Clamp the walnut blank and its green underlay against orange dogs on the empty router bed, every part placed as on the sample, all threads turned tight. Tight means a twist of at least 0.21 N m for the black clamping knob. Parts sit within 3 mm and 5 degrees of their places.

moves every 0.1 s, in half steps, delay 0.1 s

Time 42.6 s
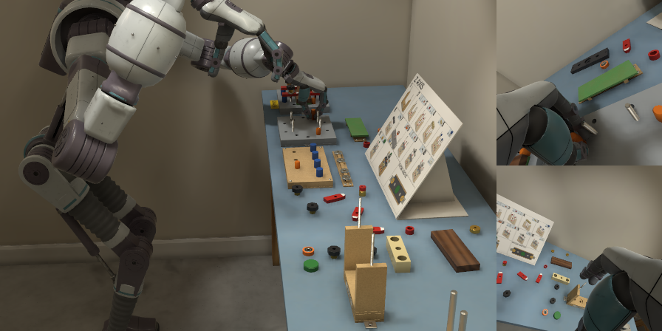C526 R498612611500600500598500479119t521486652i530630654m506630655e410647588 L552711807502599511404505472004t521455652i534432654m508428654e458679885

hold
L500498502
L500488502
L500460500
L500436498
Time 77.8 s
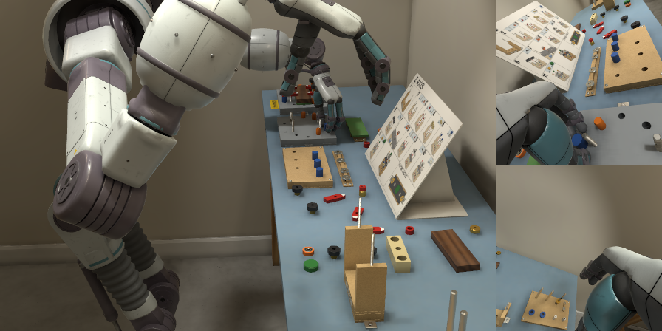C526 R534587504500600500597500476119t521486652i530630654m506630655e443621484 L563711782500600500448500585027t521465653i533419655m509418655e442647807

L499454494
L496440483
L491446467
L485466448e489480513
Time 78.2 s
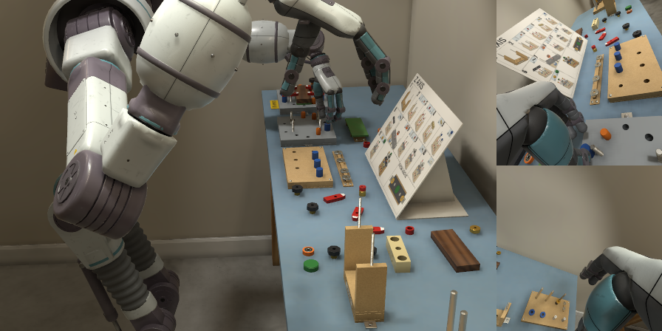C526 R534587504500600500597500476119t521486652i530630654m506630655e443621484 L562700779500600500448500585027t521465653i533419655m509418655e441642810

L481486430
L476496411
L474498399
L470494395
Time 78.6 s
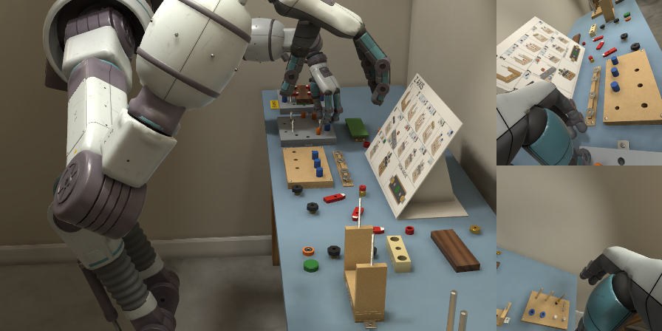C526 R534587504500600500597500476119t521486652i530630654m506630655e443621484 L558699762500600500448500585027t521465653i533419655m509418655e438641811

L470494393
L470500393500500500500
L472508395
L475514403
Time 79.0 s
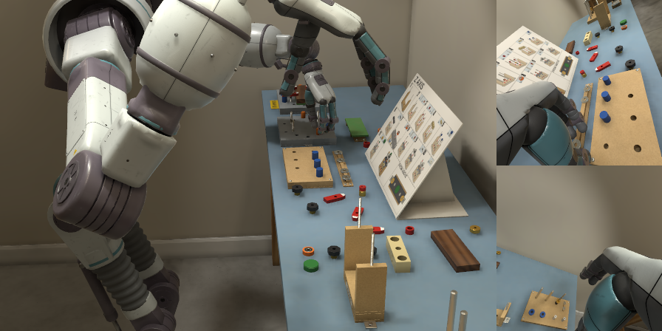C526 R534587504500600500597500476119t521486652i530630654m506630655e443621484 L551699739500600501448499585027t521465653i533419655m509418655e439645809

L480518420
L483520442
L491516467
hold
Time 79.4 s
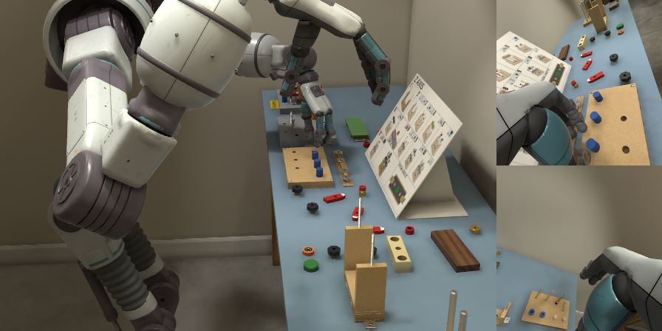C526 R534587504500600500597500476119t521486652i530630654m506630655e443621484 L548702727500600501448499585027t521465653i533419655m509418655e440651805

L498502498
hold
hold
L500514502
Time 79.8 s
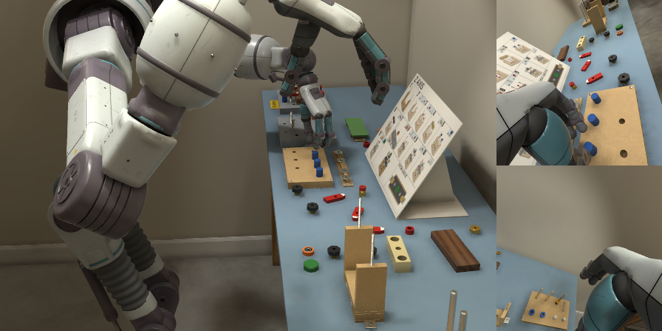C526 R534587504500600500597500476119t521486652i530630654m506630655e443621484 L548702726500600500448500585027t521465653i533419655m509418655e440651805

L500526502
L500538500
L500536500
L500532500
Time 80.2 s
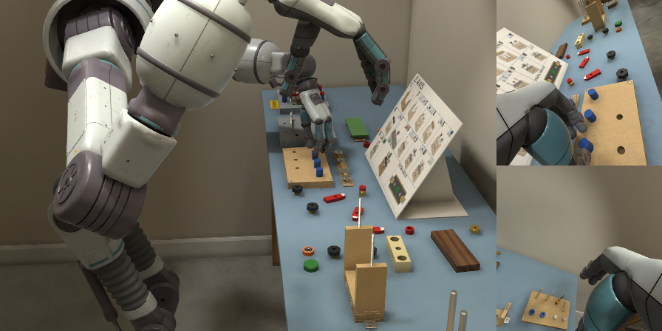C526 R534587504500600500597500476119t521486652i530630654m506630655e443621484 L548709726500600500448500585027t521465653i533419655m509418655e439653804

L500520500
L500512500
L500506500
hold
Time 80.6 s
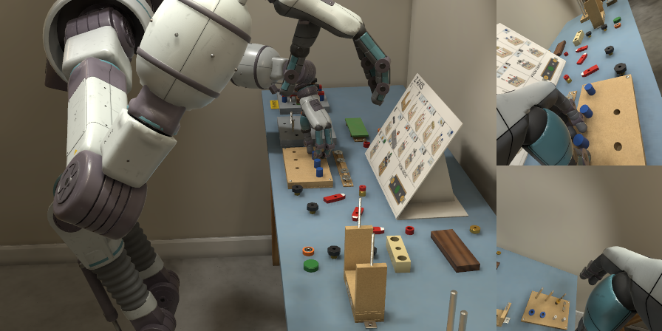C526 R534587504500600500597500476119t521486652i530630654m506630655e443621484 L548712726500600500448500585027t521465653i533419655m509418655e438654803

hold
L500500500t500498500i500503500m500502500
Lt500495500i500506500m500505500
Li500506500m500505500
Lt500496500i500506500m500505500
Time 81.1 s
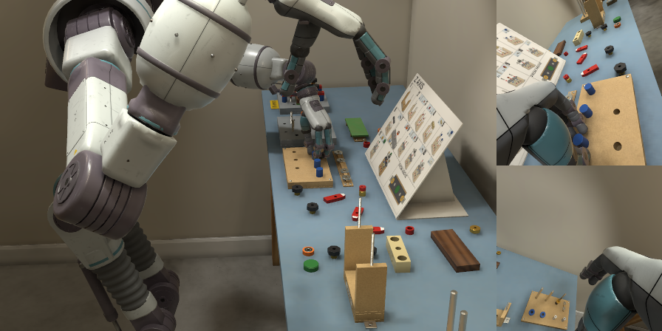C526 R534587504500600500597500476119t521486652i530630654m506630655e443621484 L548712726500600500448500585018t521461653i533424655m509423655e438654803

Lt500496500i500506500m500505500
Li500506499m500505499
Lt500501500i500501499m500506499
Lt500498499i500503499m500501499
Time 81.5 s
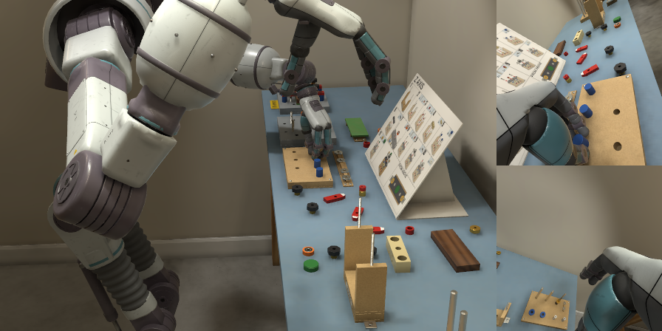C526 R534587504500600500597500476119t521486652i530630654m506630655e443621484 L548712726500600500448500585012t521461653i534428655m509428654e438654803

Lt501494498i499504499m500501499
Lt501492498
hold
hold
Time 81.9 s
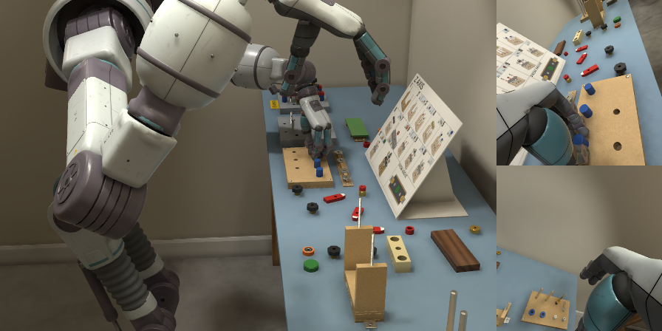C526 R534587504500600500597500476119t521486652i530630654m506630655e443621484 L548712726500600500448500585011t521459653i534428655m509427654e438654803

L500482500t501495499i499505499
L500466504m500502499
L503456514
L505460529500502500500
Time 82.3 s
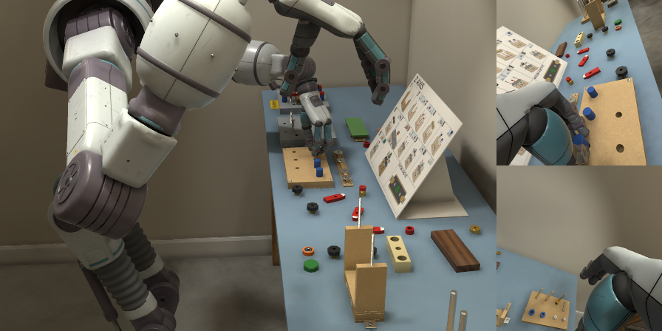C526 R534587504500600500597500476119t521486652i530630654m506630655e443621484 L548707727500600500448500585011t521459653i534429655m509428654e439652805

L511464553500506500500
L517470576500508500500
L519474592498510500500
L521478598500510502500
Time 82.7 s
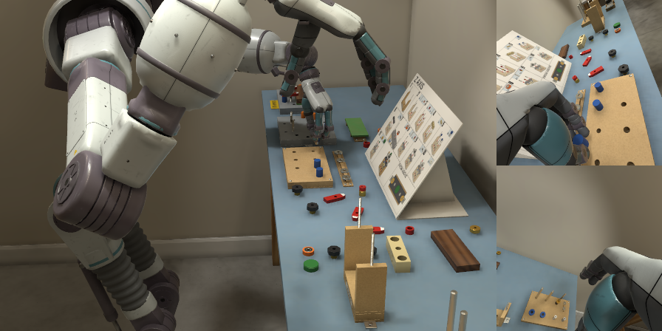C526 R534587504500600500597500476119t521486652i530630654m506630655e443621484 L551700741501600500452500588011t521459653i534429655m509428654e438644809

L520482602500510502500t501493498i499505498
L522486603500510500500t501492498m500502499
L520490602500510500500t501491498m500503499
L520492602502510500500
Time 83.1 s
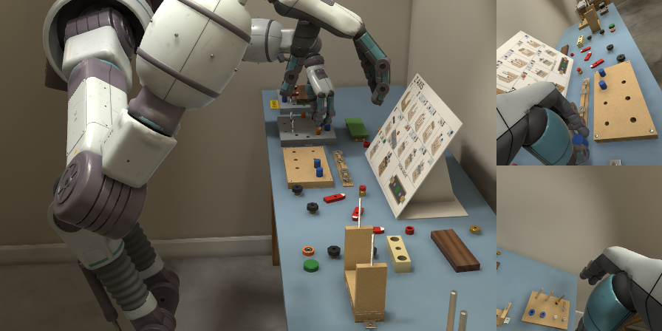C526 R534587504500600500597500476119t521486652i530630654m506630655e443621484 L555697763501600499459501591011t521459653i534429655m509428654e439640811

L520490600502510502500
L521488596502510502500i499506498
L519496590502510500500
L518510584502508500500
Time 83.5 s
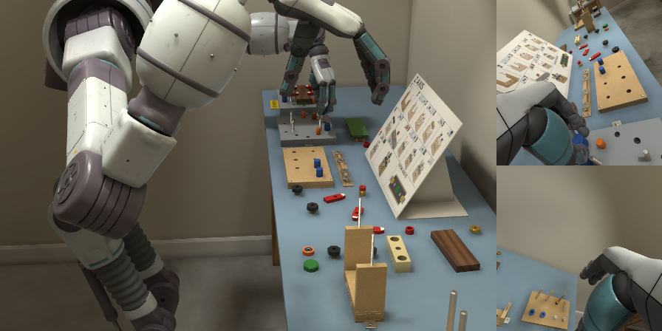C526 R534587504500600500597500476119t521486652i530630654m506630655e443621484 L559695783500600499466501594010t521459653i534429655m509428654e443639811

L516520580502508500500
L517522576502508500500
L512522561502506500500
L508520543502504502500
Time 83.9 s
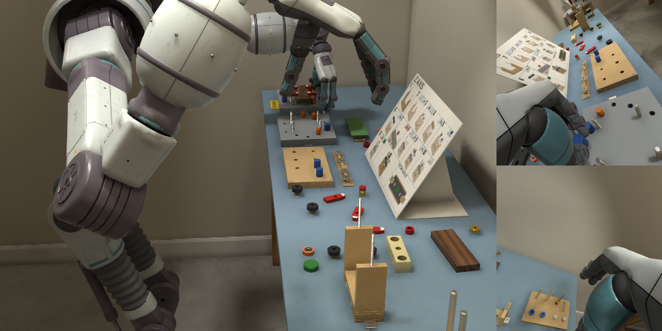C526 R534587504500600500597500476119t521486652i530630654m506630655e443621484 L562699798501600499470501596010t521459653i534429655m509428654e449640809

L504512520
Lt502493498i499505498m500502499
Lt502495499m500502500
Li499504499
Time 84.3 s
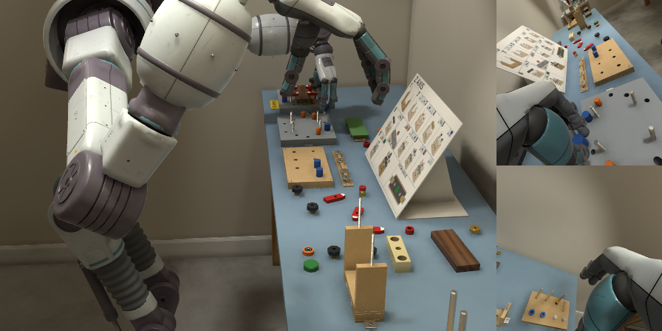C526 R534587504500600500597500476119t521486652i530630654m506630655e443621484 L563700801500600500471500596011t521459653i534429655m509427654e451641808

L500500500
L502502502
L504504502
L502508502
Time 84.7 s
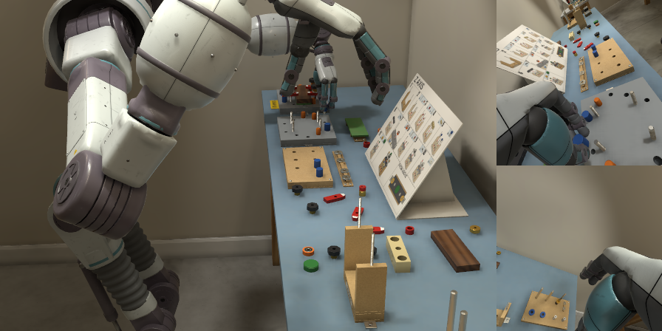C526 R534587504500600500597500476119t521486652i530630654m506630655e443621484 L563701802500600500471500596011t522459653i534428655m509428655e452641808

L500510500
L500512500
L500512500
L500512500
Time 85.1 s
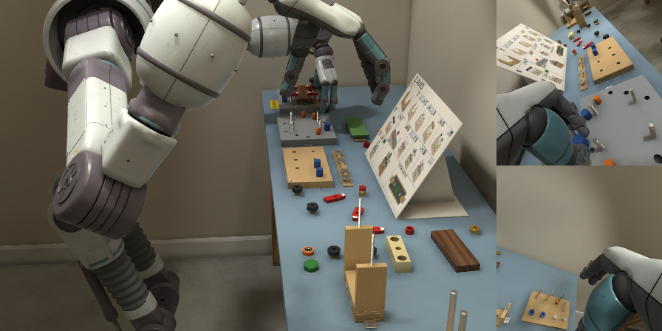C526 R534587504500600500597500476119t521486652i530630654m506630655e443621484 L563703801500600500471500596011t522459653i534428655m509428655e452642807

L500512500
L500512500
L500512500
L500512500
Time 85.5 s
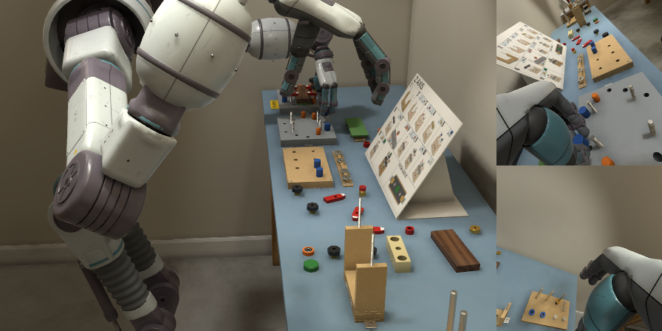C526 R534587504500600500597500476119t521486652i530630654m506630655e443621484 L563706802500600500471500596011t522459653i534428655m509428655e452643807

L500512500
L500512500
L498512500
L498512500
